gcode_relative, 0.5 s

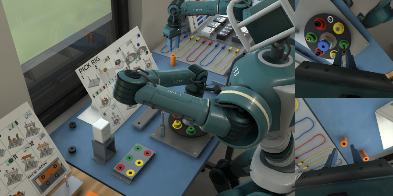R 583 -359 909, 0 -1 -100, 26 97 0, 40. L 258 56 900, 0 0 -100, -50 87 0, 13. Base. Camera -139 934 1780, 44 -64 -63, -83 -56 -1

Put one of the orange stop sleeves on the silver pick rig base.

T1 G91 G1 X0.1 Y0.1 Z-2.9
T2 G91 G1 X-0.9 Y-0.3 Z-3.3 A0.0 B0.0 C0.0 S0.0
